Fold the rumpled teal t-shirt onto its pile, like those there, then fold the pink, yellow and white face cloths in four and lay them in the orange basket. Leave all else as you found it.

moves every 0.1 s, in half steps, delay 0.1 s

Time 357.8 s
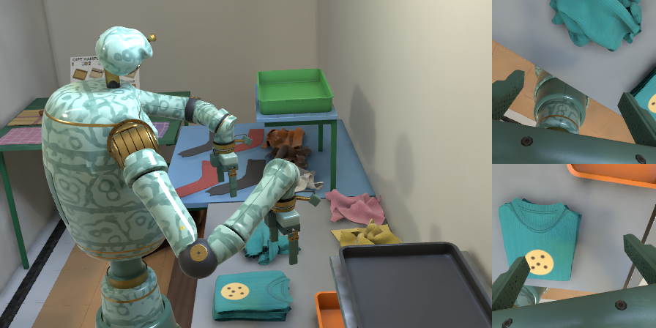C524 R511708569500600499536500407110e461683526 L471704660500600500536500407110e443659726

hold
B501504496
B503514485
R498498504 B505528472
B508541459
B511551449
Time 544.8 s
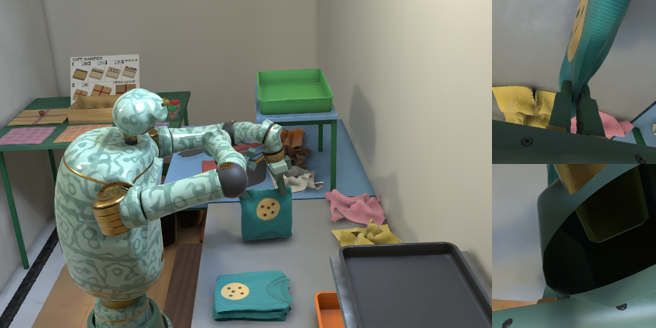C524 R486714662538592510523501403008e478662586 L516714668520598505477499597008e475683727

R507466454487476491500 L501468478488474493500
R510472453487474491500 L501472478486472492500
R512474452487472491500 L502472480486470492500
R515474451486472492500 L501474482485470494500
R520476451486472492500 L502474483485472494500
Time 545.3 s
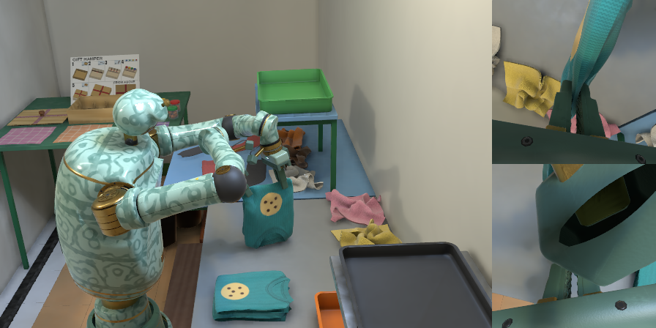C524 R489706649544589510545488412008e478659573 L516706663525597499454513588007e476676725

R523478453489474492500 L501478485488472493500
R525478454489474492500 L501480485488470493500
R525480454487472491500 L502482483486470492500
R526484457487472491500e493524458 L502482483485470494500
R527486460487474491500e494530460 L501484485485470494500
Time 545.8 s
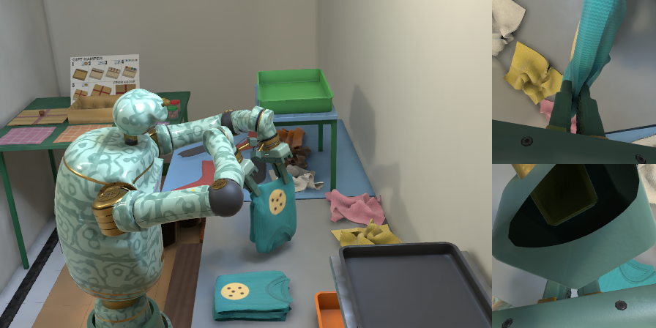C524 R496700636548587513566473430008e476663557 L517700658532594494432527568007e476671724

R527486462486474492500 L501486485486470492500
R526486464485472494500 L501488482485472494500
R525488466485472494500 L501488482484470496500
R529490468487472495500 L501490482483470498500e502496492
R531490469486472497500 L501490482484472496500e502498492
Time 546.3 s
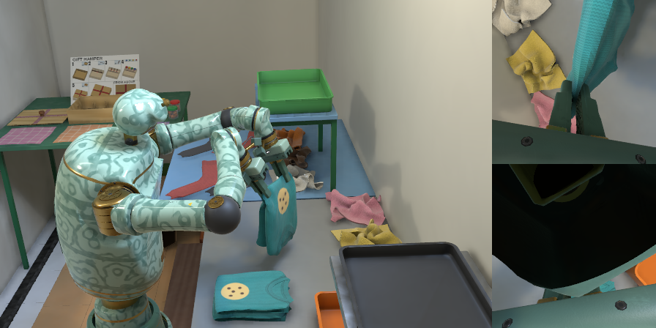C524 R503697627549586514579463451008e474668550 L518697654538592492419538545007e476669723

R532490470484472496500 L501492482484472496500e502496492
R532490470484472496500 L501490482483470498500
R534492471484472496500 L501492482483470498500
R538494473484472496500 L501492482484470496500
R538496475485472494500 L501494482484470496500
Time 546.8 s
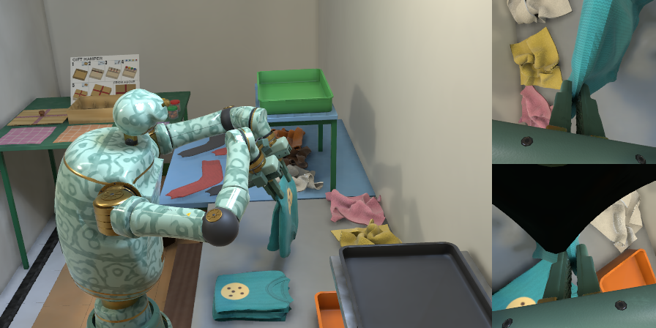C524 R512695619547587515587456479008e473674545 L518695649543589489412545515007e476667721

R537496479487474495500 L501496482484474496500
R524498486490484497500 L501498489489484499500
R507498495 L499498497496494500500
hold
hold
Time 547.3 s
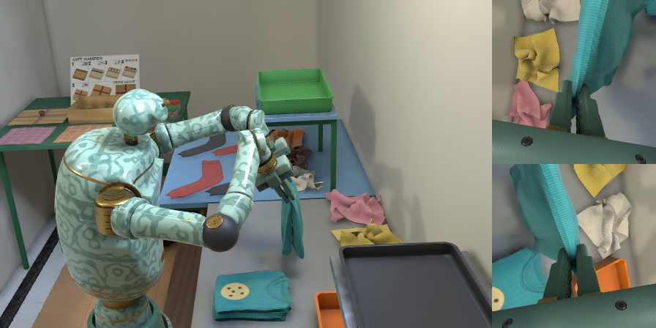C524 R519695615547587515588453496008e472677545 L519695646547588488412547497007e476666720

hold
hold
hold
hold
hold
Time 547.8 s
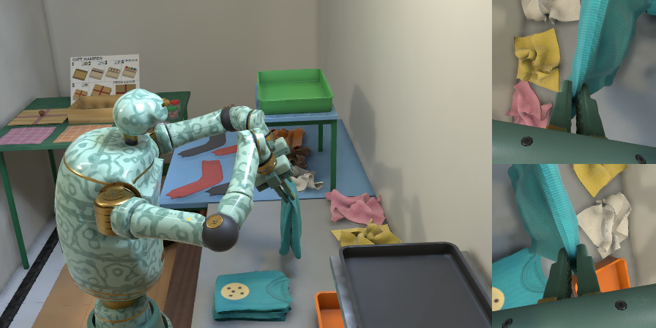C524 R519695615547587515588453496008e472677545 L519695646547588488412547498007e476666720

L499498502500498500500
hold
L498498499
hold
hold
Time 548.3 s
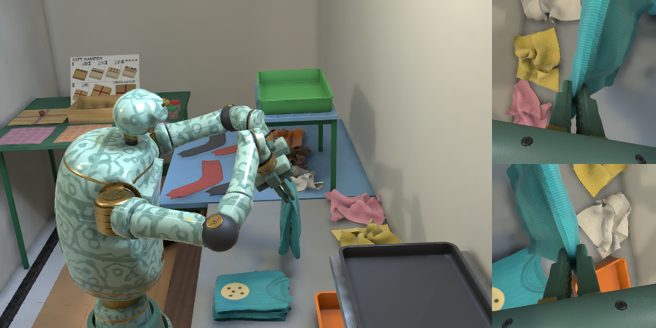C524 R519695615547587515588453496008e472677545 L519695646547588488412547497007e476665719

hold
hold
hold
hold
hold
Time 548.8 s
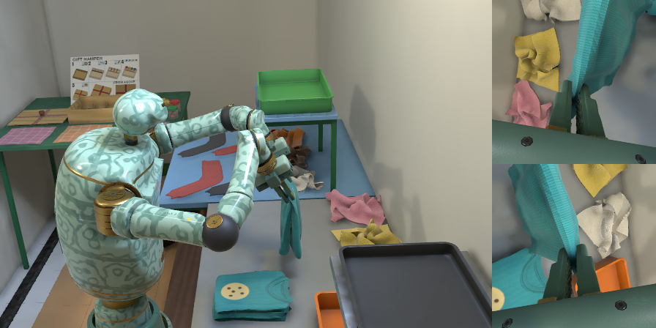C524 R519695615547587515588453496008e472677545 L519695646547588488412547497007e476665719

hold
B500499500
B499494500
B497484500
B495472500
B493462500
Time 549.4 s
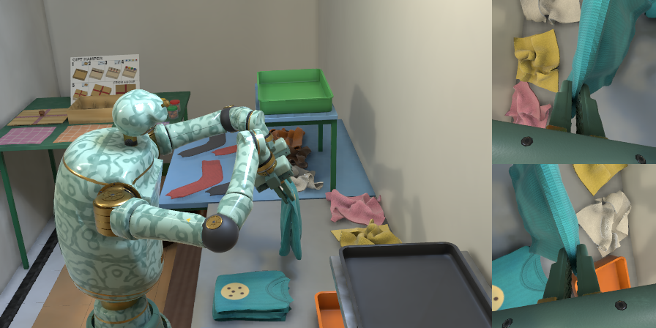C524 R518695613547587514588453496008e472677542 L518695644547588488412547497007e476665716

B492456500
B491453500
B491452500
B491454500
B492460500
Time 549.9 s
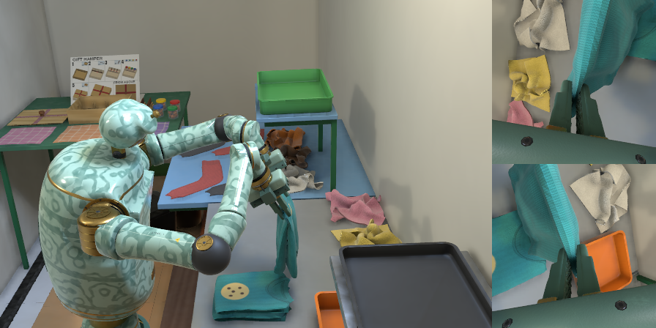C524 R514695589547587515588453496008e468677519 L514695620547588488412547497007e472665693

B494468500
B497479500
B499490500
hold
hold
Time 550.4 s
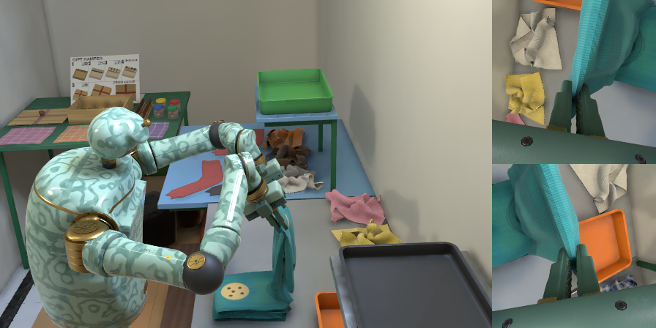C524 R512695574547587515588453496008e465677504 L512695605547588489412547497007e469665679

hold
hold
hold
hold
hold
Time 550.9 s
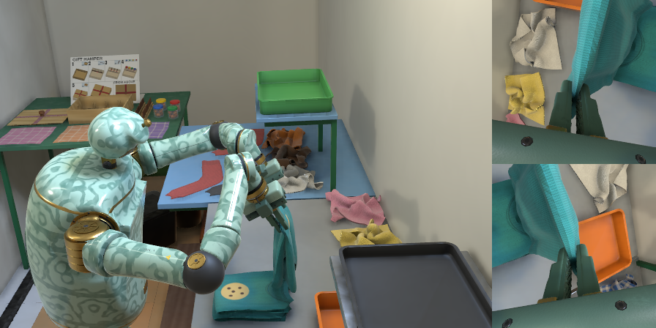C524 R512695574547587515588453496008e465677504 L512695605547588488412547497007e469665679

hold
hold
hold
hold
hold
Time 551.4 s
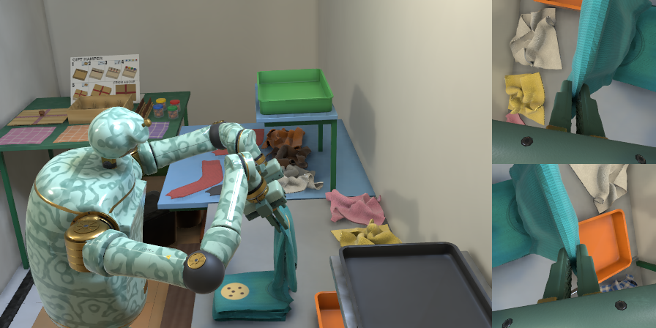C524 R512695575547587515588453496008e465677504 L512695605547588488412547497007e469665679

hold
hold
hold
hold
hold
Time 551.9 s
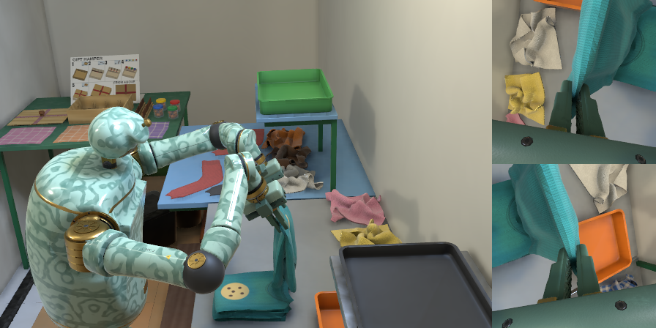C524 R512695575547587515588453496008e465677504 L512695605547588488412547497007e469665679

hold
R528500499499498502500 L523500499499498502500
R554500497499496502500 L548500499499496502500
R560502499498496504500 L555502500496496503500
R548500499497496501500 L543502501496496503500
R532500499497496501500 L528502499497496501500
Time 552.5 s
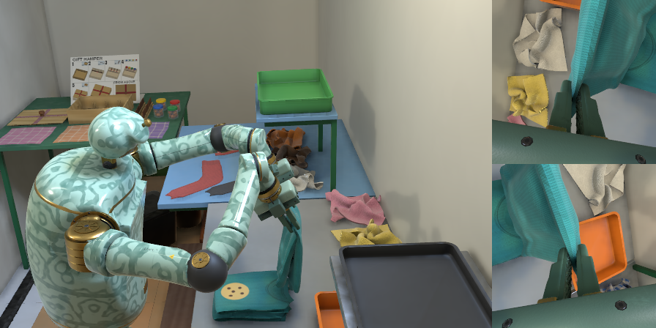C524 R521696574544588515589455498008e467678508 L520695605545588488411545495007e470667676

R520504497497496501500 L516504500497496501500
R505516498498496499500 L504518500498496499500
R496528500500498496500 L496530500499498497500
R489538499501500494500 L488540498498500495500
R482544499501502494500 L482544499498500495500
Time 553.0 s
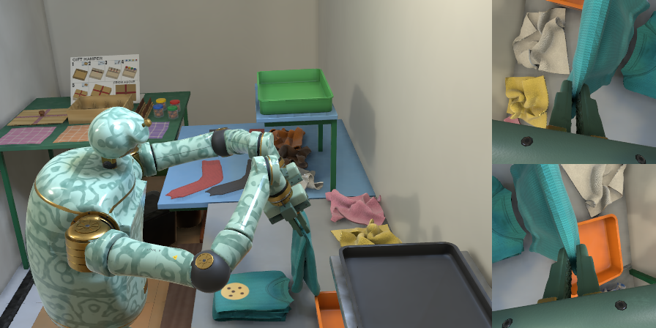C524 R525700574545588515589455502008e467683509 L523700605546588488411545492007e471672675

R476540498 L475540500500498496500
R469530499499500497500 L469530499
R458524498499500497500e488522480 L458524498499500497500
R451524498499500497500 L451522498499500497500
R446524498499500497500 L446524498500500496500
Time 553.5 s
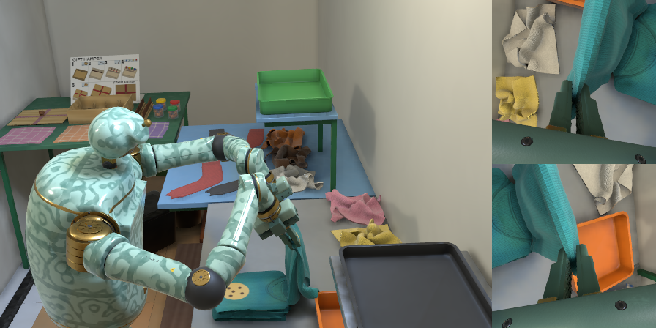C524 R518709574548587515588452501008e465689504 L516709604549586488413548492007e470676679

R445526497 L445524497
R445528497 L445528497
R445530497 L445530497
R445534497 L444534499
R442536498 L442536498
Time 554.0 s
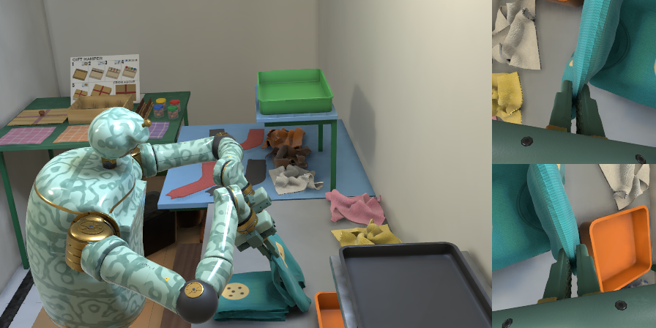C524 R503716573549586515587450501008e461692498 L502716604551585488414550492007e470677682

R439538499 L440538497e501514494
R443536496 L443534496e501514489
R462524498 L462522498
L487508500500498500500
L497502501
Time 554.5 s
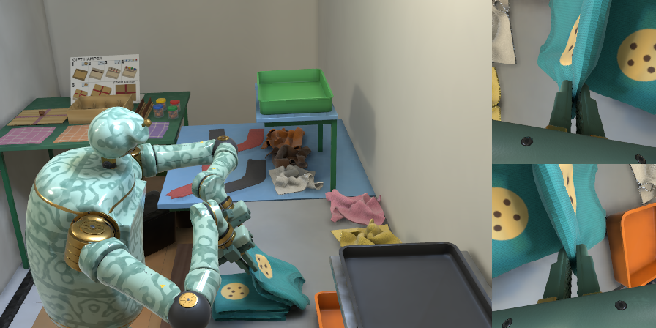C524 R489725572549586515587450501008e457696494 L488725603551585488414550492007e470680681

R500498500
hold
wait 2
R498498499 L498498499
L498498499500500500500
hold
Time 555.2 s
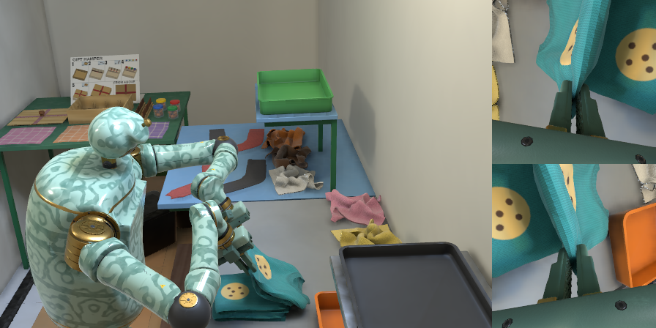C524 R489725572549586515587451501008e457696494 L488725603551585488414550492007e470680681

hold
hold
R480514498499500502500 L479514500501500503500
R460528499498500504500 L460528499500500504500
R451534498500500504500 L452532496499500506500
R454534497501498507500e488522493 L454532497499500506500
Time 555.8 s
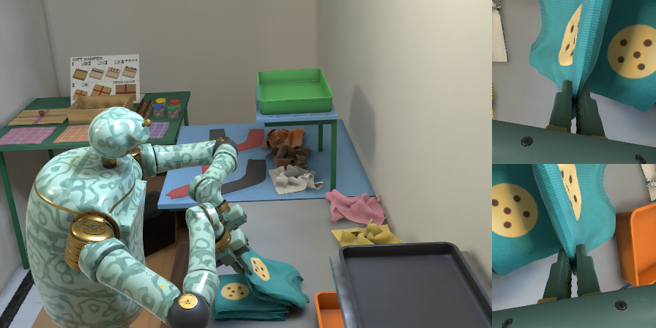C524 R485728572548587514588452501008e456697494 L484728603549586488413548492007e470681680

R458534498501498507500e489524496 L458532498501500507500
R462532498499500506500e490520497 L462532500501500507500
R464530499498500508500 L464530499501500507500
R466530500500498509500 L466530500500500509500
R470530500499498511500 L469530499499500511500
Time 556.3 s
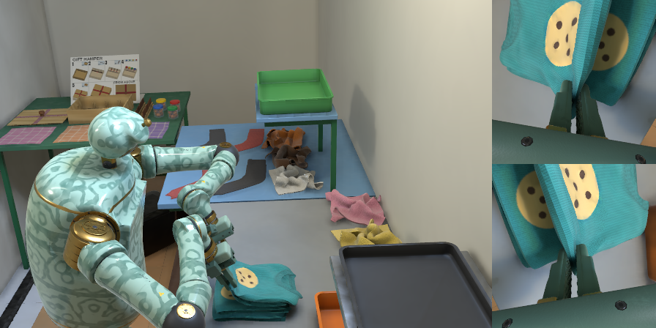C524 R474737571542589515590457501008e454702492 L473737602544589488410543493007e470684677

R476530498499500511500 L471528498500500512500
R478528499499500511500 L473526499501500510500
R478526499501500510500 L478524499500500509500
R487514500 L487516500
hold
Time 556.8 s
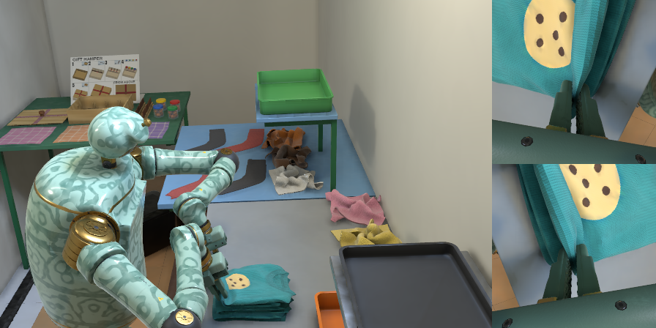C524 R468745571534593515594465502008e451706492 L466744602535593488407535493007e470689676

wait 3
L497500501
hold
hold
R495502502499498502504 L494502499501500503505
R490502501500498504516 L491502500501500507517
R489500499501500507500 L491502500501500507500
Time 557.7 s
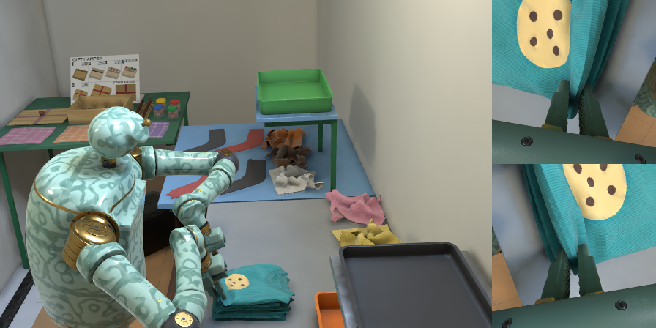C524 R467746571532593515594467503023e451707492 L465745602534593488406533493024e470690676

R489500499501500507512 L491500500499500506512
R489500499499500506500 L491500500499500506500
R489498499499500506503 L491498500501500507503
R489490499499500506500 L491490500501500507500
R489480499498500508503 L488480500502500508503e504490502
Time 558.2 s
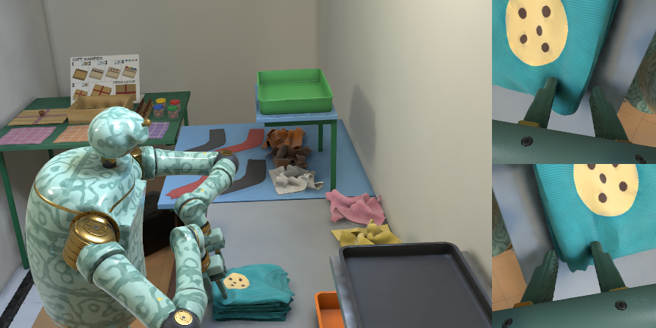C524 R464745571527595515596473502039e451706491 L462745602528595488404527493039e470690676

R489468499499498511500 L489468503501500510500
R493456496497498510500 L495458504502500508500
R502446488495502504500 L503446511504500505500
R512438482493504501500 L515436518507502504500
R527426471493504501500 L530426528508502502500
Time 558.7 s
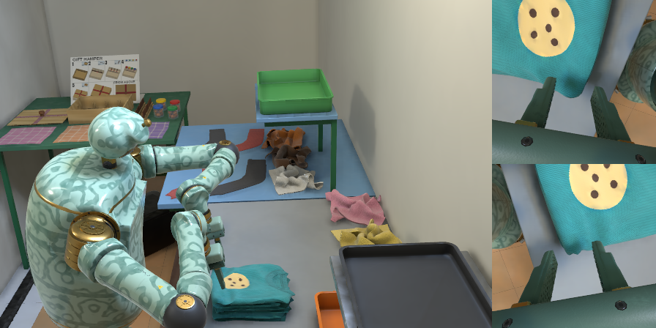C524 R464733568521597511598478503042e456692491 L463733604521597491402521495042e471679678

R536422467492502502503e498438487 L536422534506502501503
R523448478 L524448522504500500500
R508480493
R501498498498500499500 L500498500
hold
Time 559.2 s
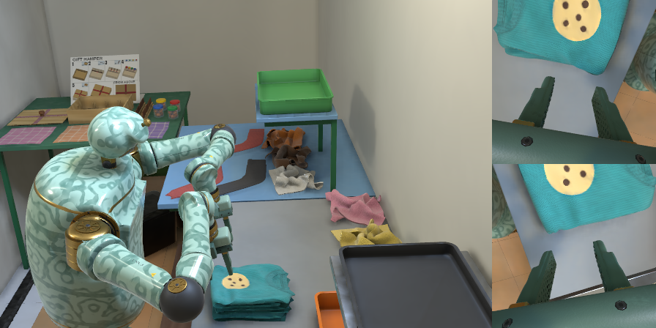C524 R469722564520598507598480503045e455683489 L468722609521598495402521496045e469670682

hold
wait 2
L500500500
R500502500 L500502500
hold
L500500500
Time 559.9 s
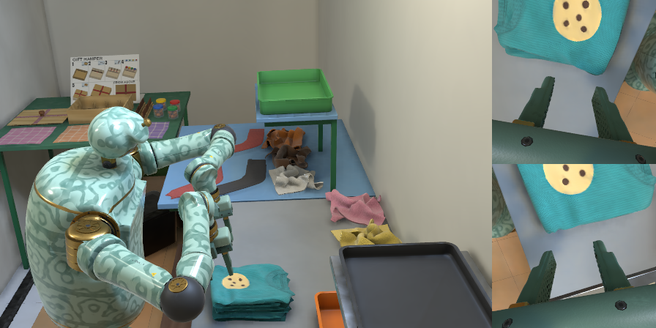C524 R469722564521598507598479503045e455683489 L468722609521598495402521496045e469670682

hold
hold
R503500506500502500497 L522500519497486501497
R509500512497502501500 L543500537496474503500
R512500516 L552502547496468503500e486512542
R513500514497502501500 L553504545496466503500e486514538
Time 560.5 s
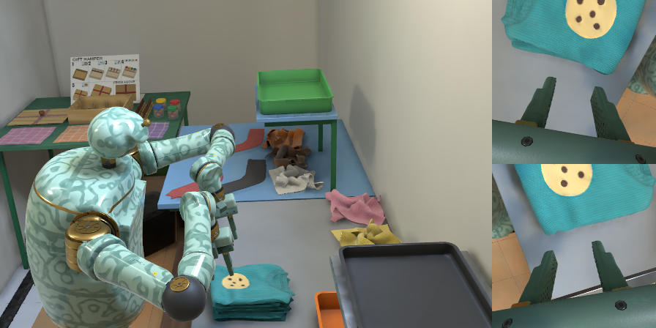C524 R470723565520598506598480502042e457683491 L473723612520598496403520487042e467671686

R514500512497502501500 L553504540495466502500
R513500514497502501500 L551506539496468500500
R512500516497502501500 L551508539497468501500
R513500514497502501497 L551508537496466503497
R515502515498502504500 L549508536495466502500
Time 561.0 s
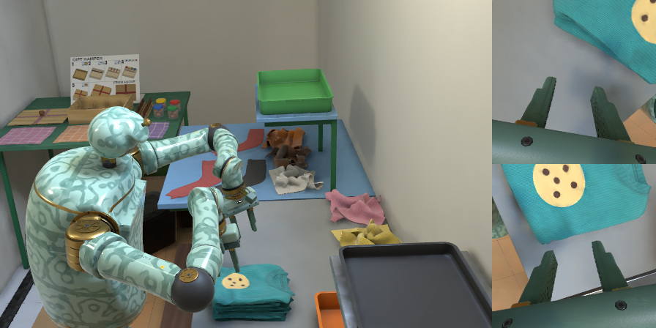C524 R474723569519598503598481501042e460682496 L487724624519598498411517457042e464674695

R515502515 L550508534496468500500
R514500517497502501500 L550510534497468501500
R515502515 L549510531496466503500
R516502516497502501500 L548512529496466500500
R515502518499504502497 L549514527495464497497
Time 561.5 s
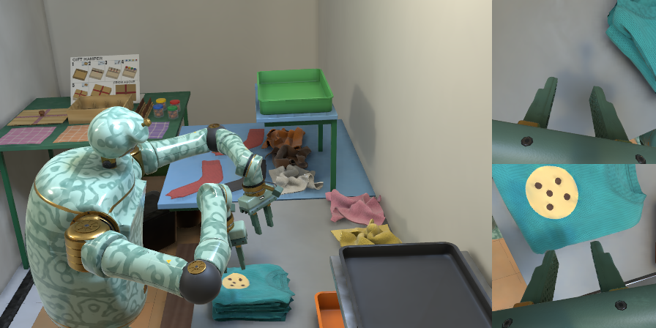C524 R478724573518598500598482500039e464681501 L500727633517599500429512431039e462675698

R515502518502506501500 L549516527496464495500
R515504518502504501500 L547518526496464495500
R516506516502504501500 L547522523496464495500
R517506519502504501500 L548524524496464495500
R519506519502504501500 L547526523496464495500
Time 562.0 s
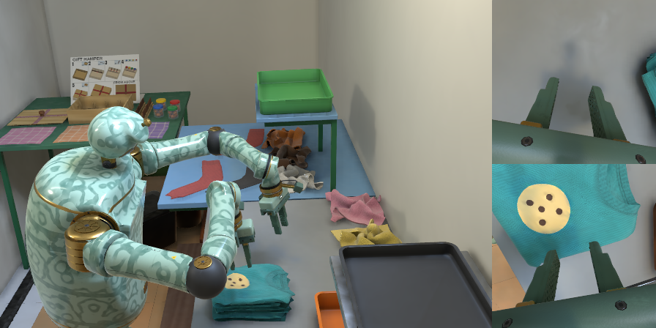C524 R483725577516599500599484496036e466682506 L514732639519598502456510411036e463678698

R519508519502506501497 L548528521496462495497
R519508519501506503500 L547530519496464495500
R517506519e508514523 L543528517496466495500
R509504512 L526516512497478496500
R503500504501502498500
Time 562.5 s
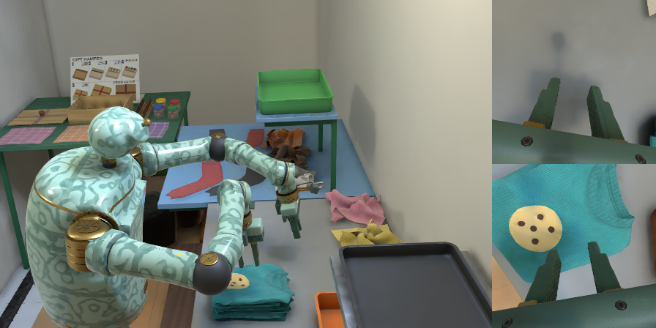C524 R488727583514599500599486492033e469684512 L526740645520598505489507401033e465682694

R498498499 L498498499
hold
hold
hold
hold
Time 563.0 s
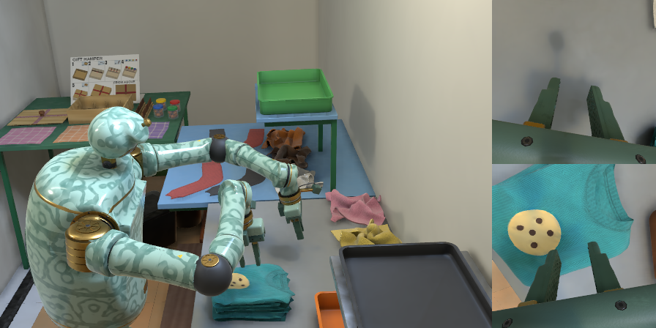C524 R489727583514599500599486491033e469685513 L528741646521598505492507401033e465683693

hold
hold
Le501518498
L499500497e497542496
L499500497499500502500e497556494
L496500498e495560488
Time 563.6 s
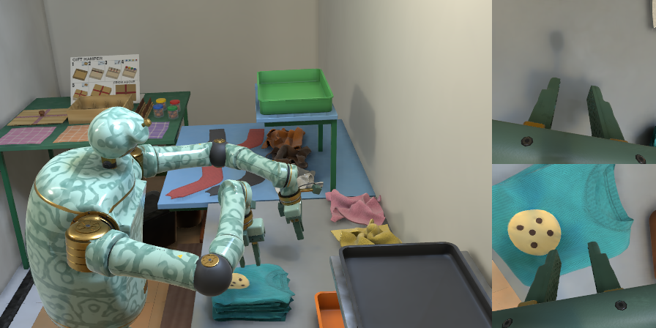C524 R489727583514599500599486491033e469685513 L528741645521598505492507401033e465687693

Le494560485
L496500498e495558479
Le493560476
L499502497e492558468
L498502499502502501500e492554464
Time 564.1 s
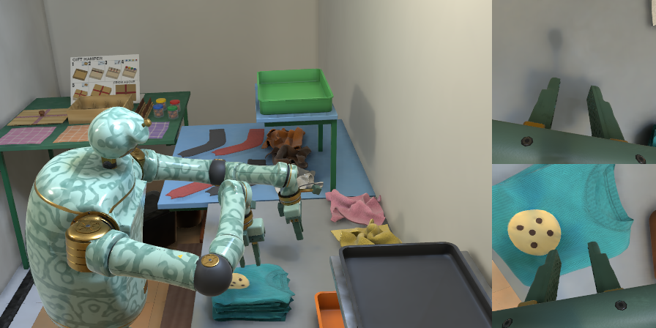C524 R489727583514599500599486491033e469685513 L528741645521598505492506401033e463706687

L496500498e493552459
Le492544461
L498500499
hold
hold
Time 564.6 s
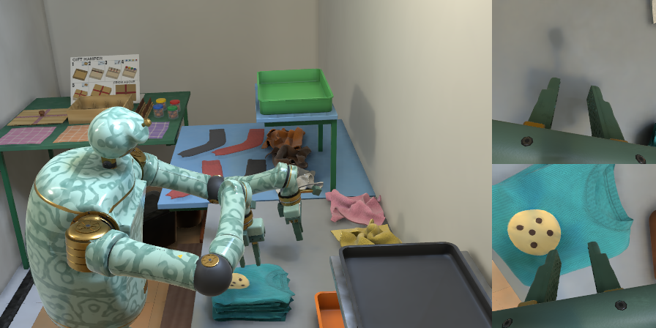C524 R489727583514599500599486491033e469685513 L528741646521598505491507401033e461714680

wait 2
B501501500
B503505500
B506511500
B510517500
B513522500
